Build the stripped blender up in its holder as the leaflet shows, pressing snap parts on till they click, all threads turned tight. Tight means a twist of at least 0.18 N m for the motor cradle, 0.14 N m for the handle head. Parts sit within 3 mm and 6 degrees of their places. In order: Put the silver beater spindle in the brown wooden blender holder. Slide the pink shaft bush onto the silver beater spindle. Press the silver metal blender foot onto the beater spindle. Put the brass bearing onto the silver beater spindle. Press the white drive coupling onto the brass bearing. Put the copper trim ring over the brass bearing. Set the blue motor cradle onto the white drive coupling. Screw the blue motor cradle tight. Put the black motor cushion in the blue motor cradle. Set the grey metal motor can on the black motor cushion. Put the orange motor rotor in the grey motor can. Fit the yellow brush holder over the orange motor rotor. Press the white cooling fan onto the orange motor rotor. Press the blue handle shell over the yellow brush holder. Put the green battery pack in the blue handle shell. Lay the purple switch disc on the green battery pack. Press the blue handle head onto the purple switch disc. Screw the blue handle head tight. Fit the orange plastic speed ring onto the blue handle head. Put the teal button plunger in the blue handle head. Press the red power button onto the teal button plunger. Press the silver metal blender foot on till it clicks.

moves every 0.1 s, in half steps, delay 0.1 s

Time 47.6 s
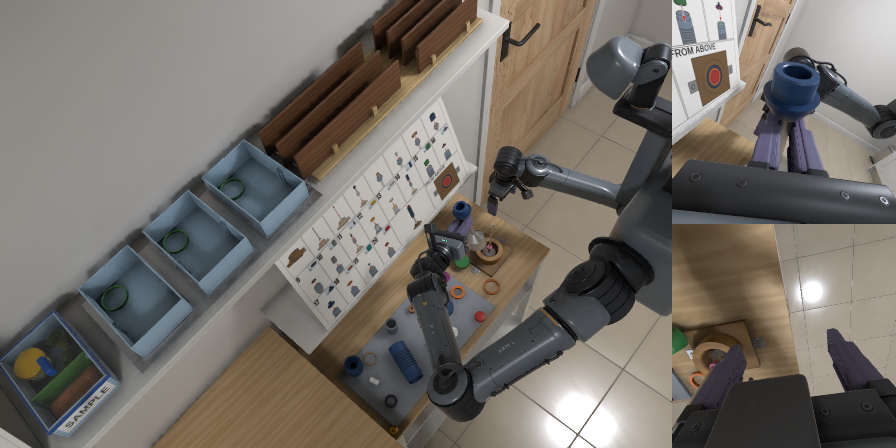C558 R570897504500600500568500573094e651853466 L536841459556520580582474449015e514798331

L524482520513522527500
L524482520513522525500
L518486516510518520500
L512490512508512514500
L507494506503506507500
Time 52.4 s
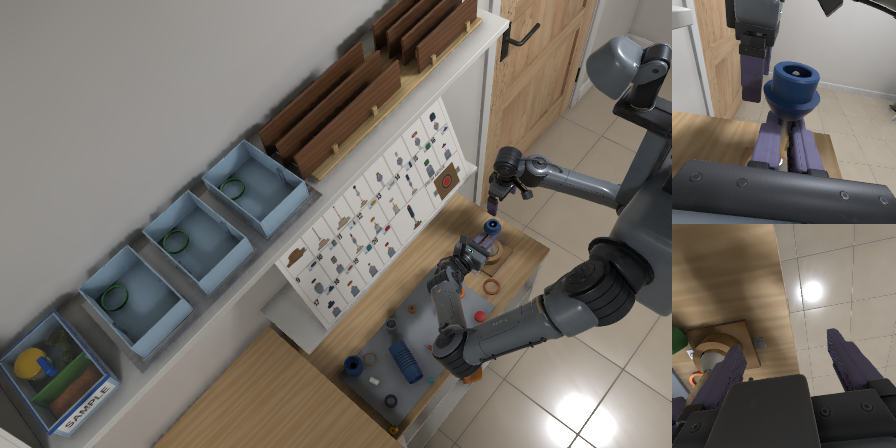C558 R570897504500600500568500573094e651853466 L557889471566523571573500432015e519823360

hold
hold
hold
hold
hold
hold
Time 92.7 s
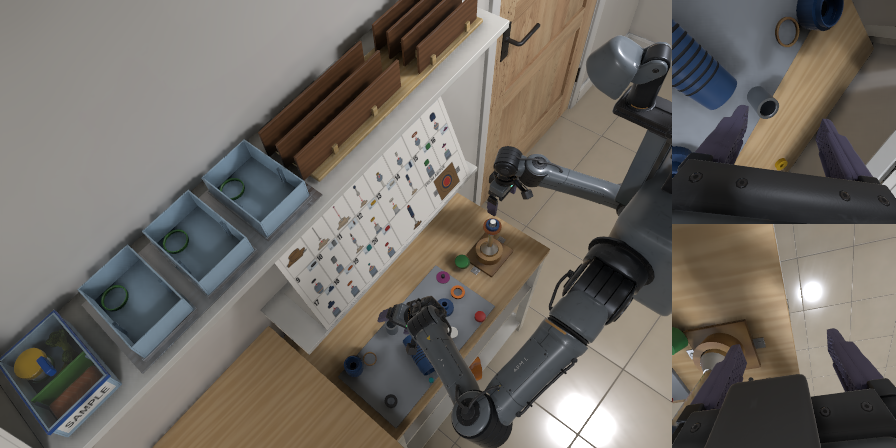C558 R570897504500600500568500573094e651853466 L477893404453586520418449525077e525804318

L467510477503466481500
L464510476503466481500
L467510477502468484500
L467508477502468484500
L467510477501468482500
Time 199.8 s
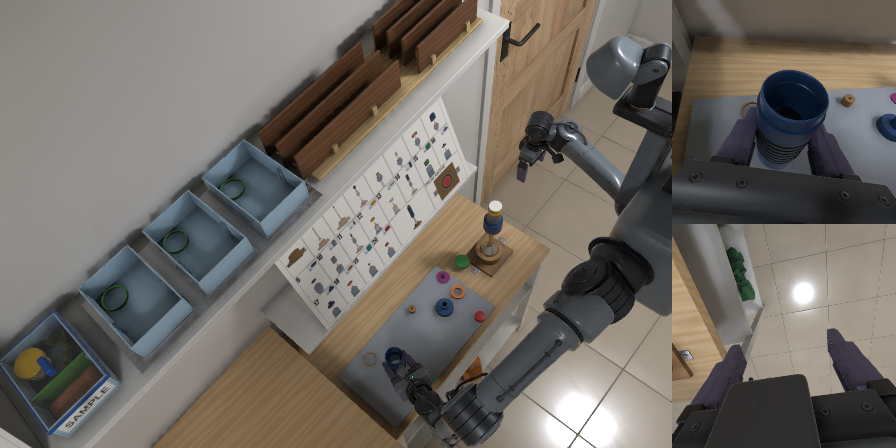C558 R597897533500600500568500573094e651853465 L478898382458550576588500548054e520791318

L556438566502526499500
L556438566502526499500
L556438566500528500500
L558438567500528500500
L557438565500528500500
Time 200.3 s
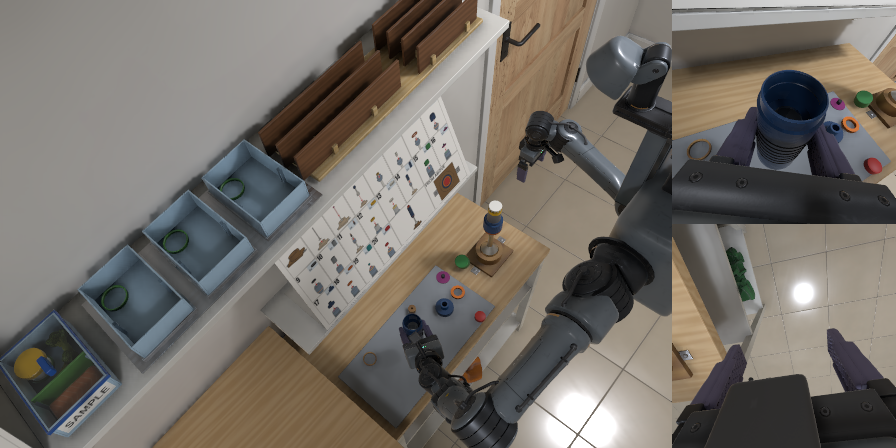C558 R597897533500600500568500573094e651854465 L495879402480550584597500522054e524778309

L556438566500528500500
L555438564502526499500
L557440563502526499500
L557440563500526500500
L557438563499526498500
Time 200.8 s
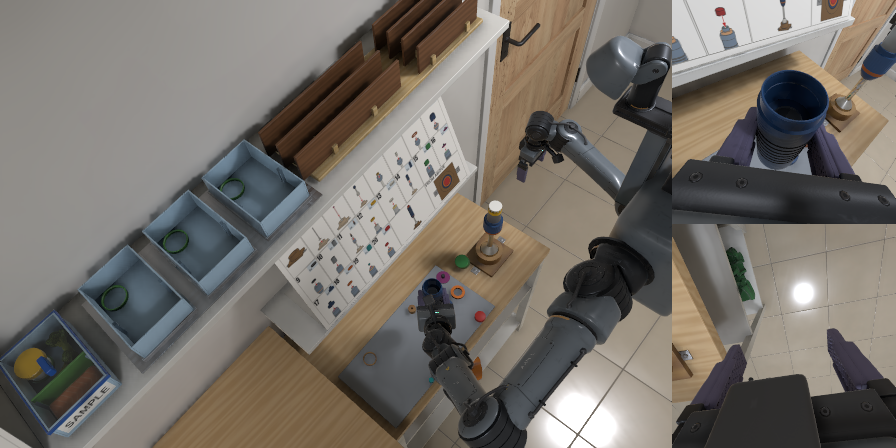C558 R597897533500600500568500573094e651854465 L509864417500550587600501500054e526774307

L557438563499528498500
L557440563500528500500
L555438564500526500500
L557438563500526500500
L557438563500526500500
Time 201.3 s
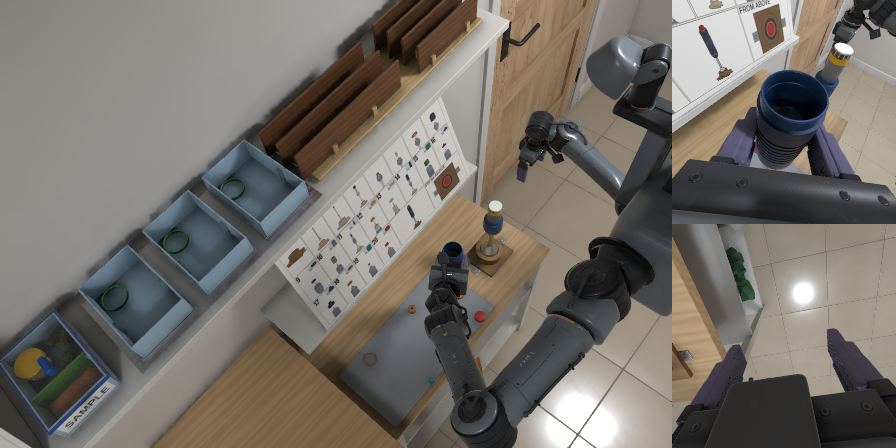C558 R597897533500600500568500573094e651854465 L525847435522550584597500475054e523774310

L556440561502526499500
L557442563502526499500e458506555
L560446566500526500500
L562456570500526500500
L564470571500528500500
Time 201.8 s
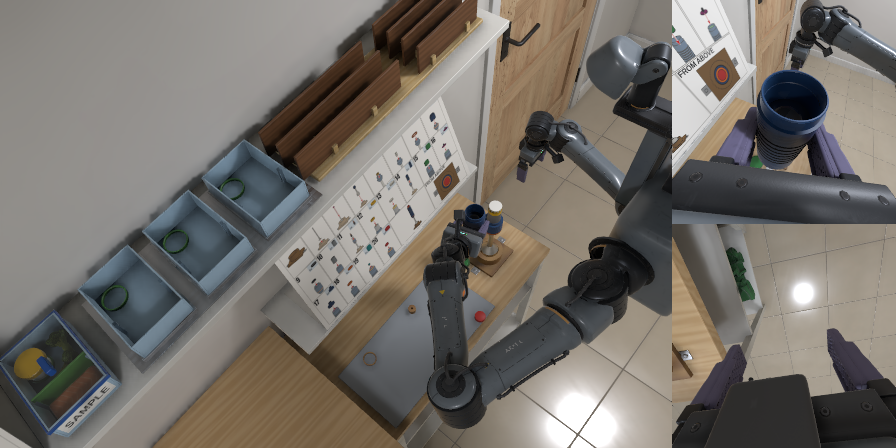C558 R597897533500600500568500573094e652853465 L541832452542550576588500452054e513777324

L567482572500528500500
L565490573500524500500e462506607
L553496560500520500500
L537500541500514500500
L519500520
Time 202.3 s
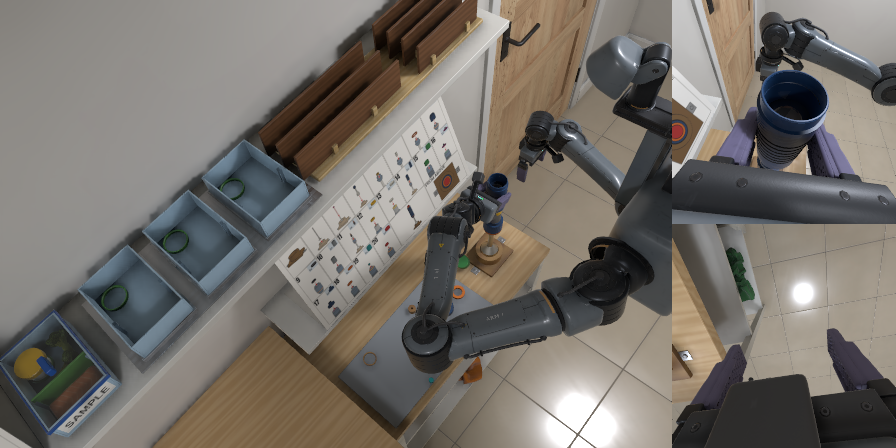C558 R597897533500600500568500573094e652854465 L558828471558550564574500433054e502779351

L507500506500502500500
hold
hold
L496508500
L496518500
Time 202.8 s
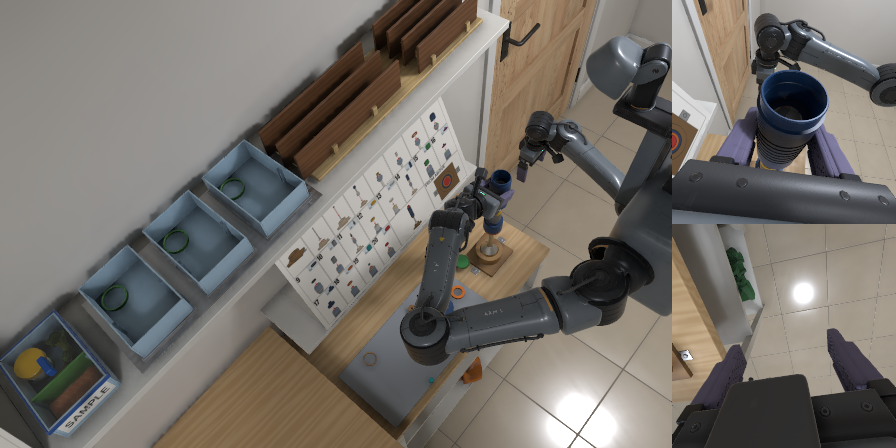C558 R597897533500600500568500573094e651854465 L559828472559550563573500432054e501780355

L496524502
L496526502
L496528502
L498532501
L500544500
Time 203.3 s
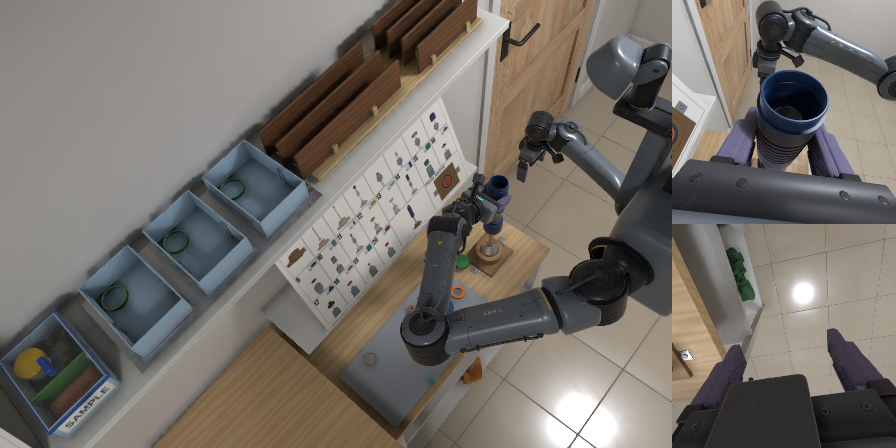C558 R597897533500600500568500573094e651854465 L558836472559550563573500432054e502783356

L501554502
L502558499
L500552500
L500538500
L500524500
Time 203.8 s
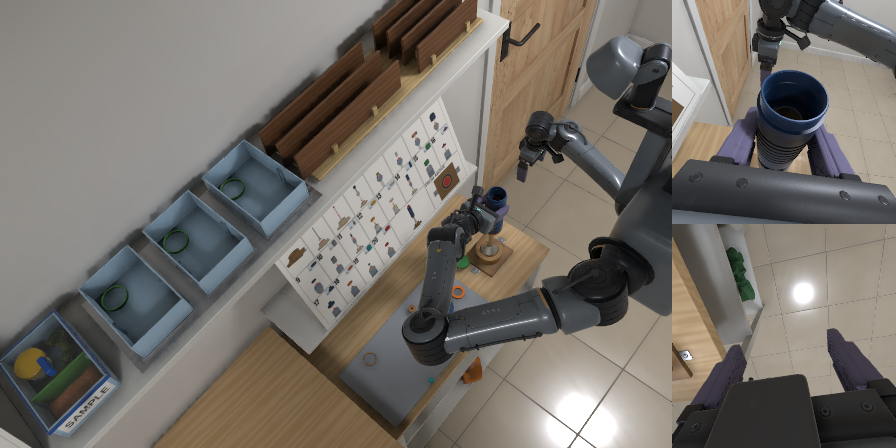C558 R597897533500600500568500573094e651854465 L558850473559550563573500432054e502789358

L498514501
L500508500
L500504500
hold
hold
L499506498
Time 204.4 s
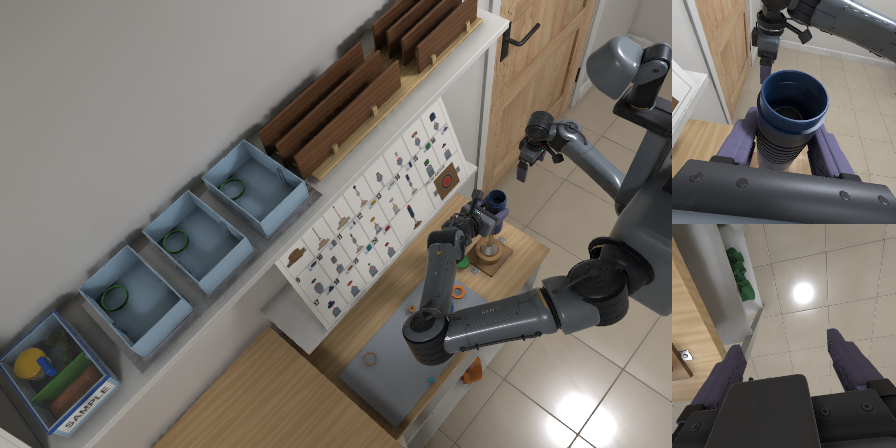C558 R597897533500600500568500573094e651854465 L558852473559550563573500432054e503791358

L501514497
L500520496
L502524495
L502526495
hold
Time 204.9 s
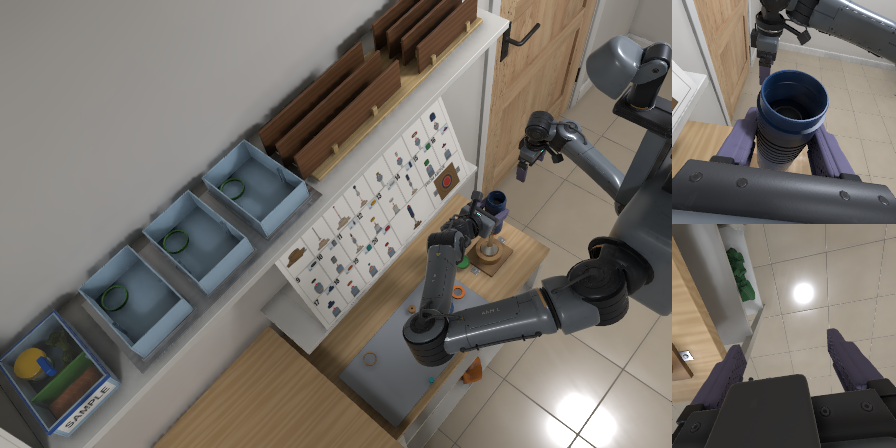C558 R597897533500600500568500573094e652853465 L558853472560549564573500431054e503791358

hold
L501514497
L500508500496498502517
L500506500
hold
hold
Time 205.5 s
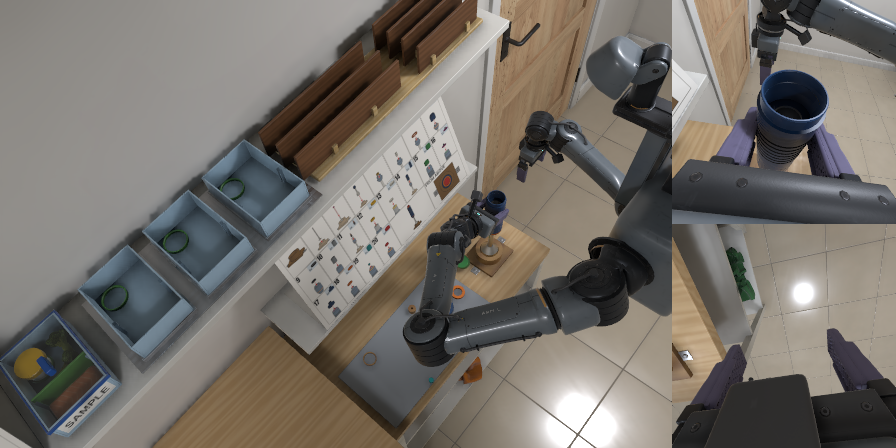C558 R597897533500600500568500573094e651854465 L558853473560549564573500432054e503792358

hold
hold
L497500499
L492500490
L481502480
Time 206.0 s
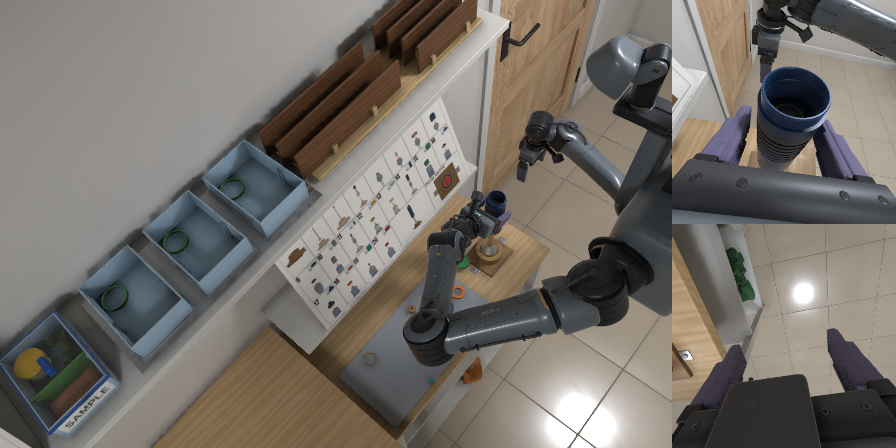C558 R597897533500600500568500573094e651854465 L558854472559550563573500432071e503791358

L470504465
L462504455e504480457
L458506451498500501500
L455512456496500502495
L461538469488496507500
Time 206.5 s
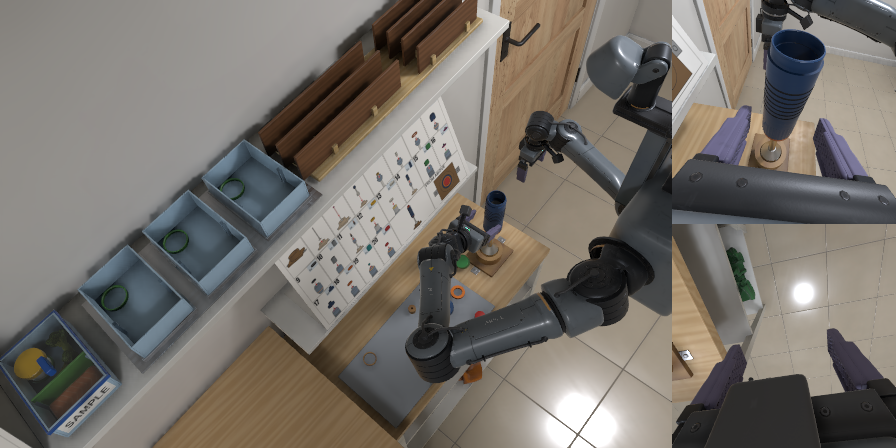C558 R597897533500600500568500573094e651853465 L547855460559551563574499432071e504787347

L465562484478492514500
L471574497472490516500
L476576504470490517500
L476578506470490517500
L476576506470490517500
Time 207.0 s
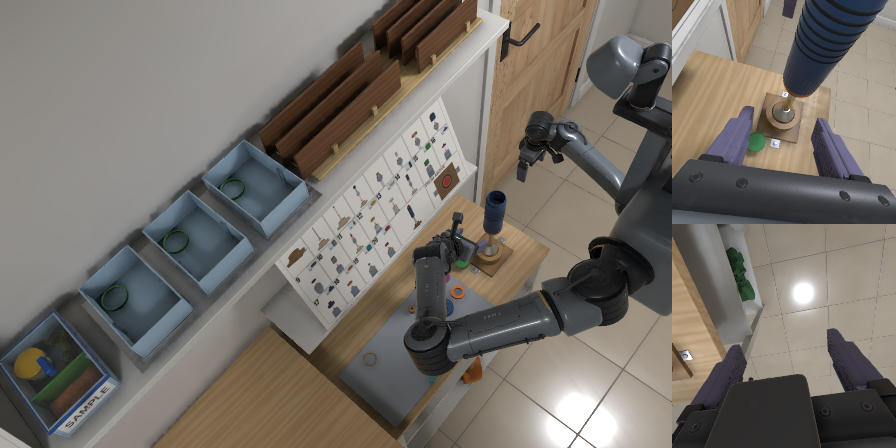C558 R597897533500600500568500573094e652853465 L540873459547571553579495439066e503789352

L478576505468488518500e496512567
L478576505468488518500e498510572
L476576506471488519500e502514573
L478572505473490518500
L483558501476492515500
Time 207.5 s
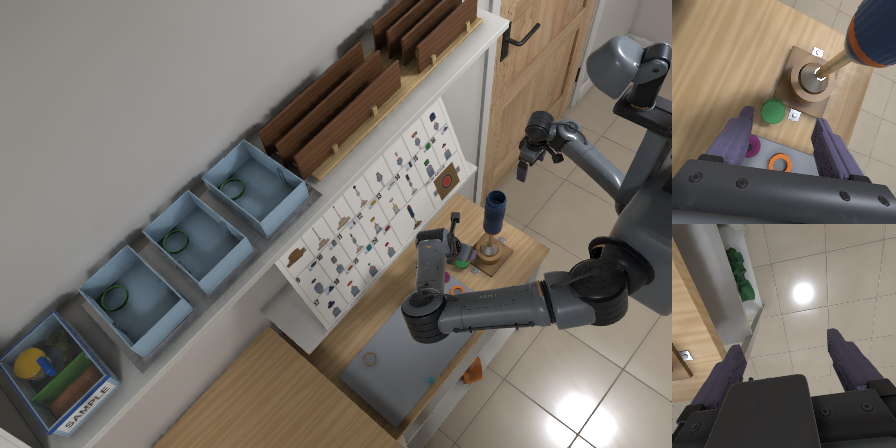C558 R597897533500600500568500573094e652853465 L533896460527591532586492450066e503794374

L487540501482494510500
L491522499490496506500
hold
L500500500500500500500
hold
L501502502
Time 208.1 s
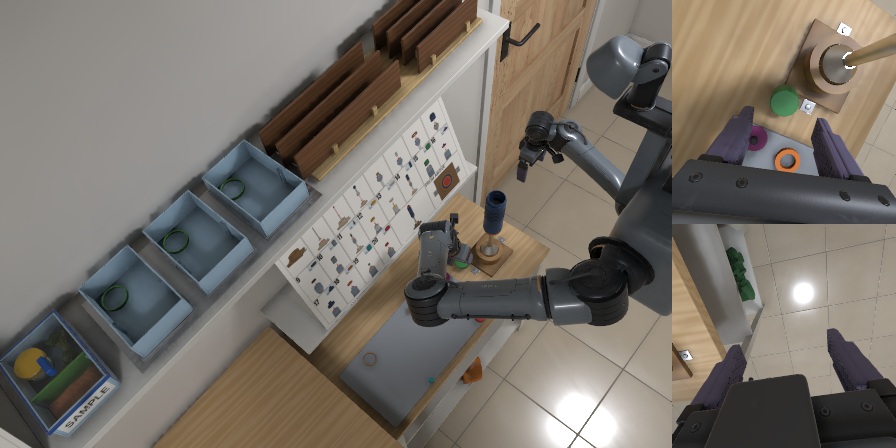C558 R597897533500600500568500573094e652853465 L531901460522594525588492454066e504795381

L504514505
L508532508
L513550510499500498500
L516560513501502497500
L513550510
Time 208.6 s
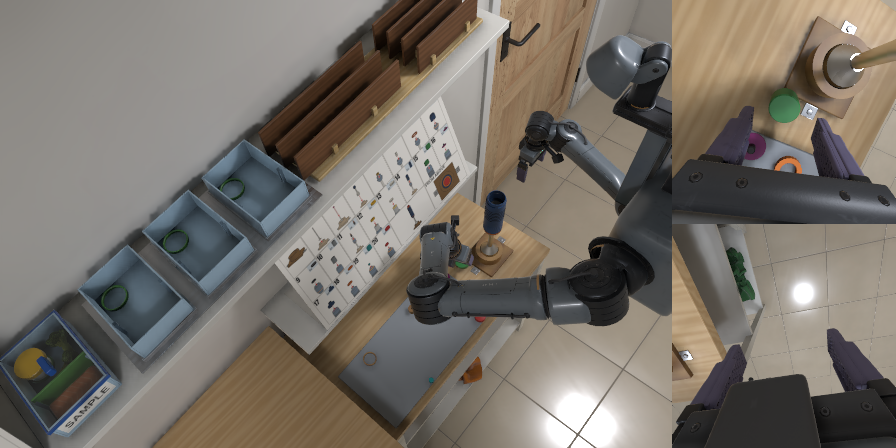C558 R597897533500600500568500573094e652853465 L533908462523594525588491454066e506799384

L508536508500500500500
L502524506
L502516504
L503508501
hold
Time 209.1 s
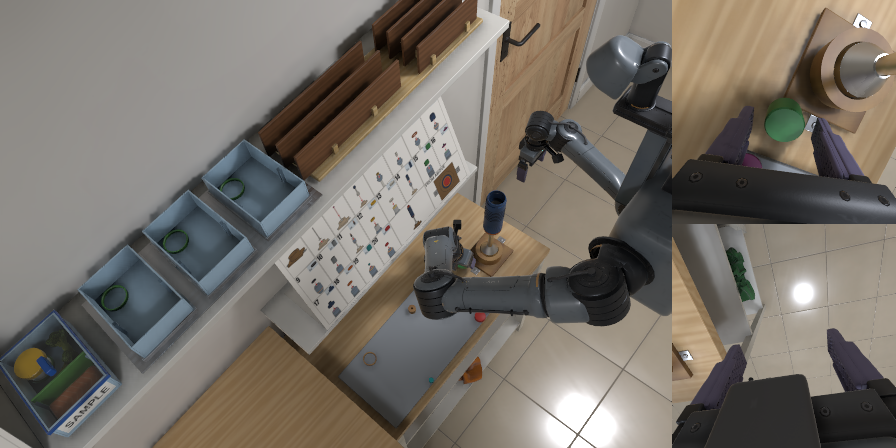C558 R597897533500600500568500573094e652853465 L535918464524594525588490453066e510806389

hold
L498500501500500500460
L498500501500500500460
L500500500500500500460
hold
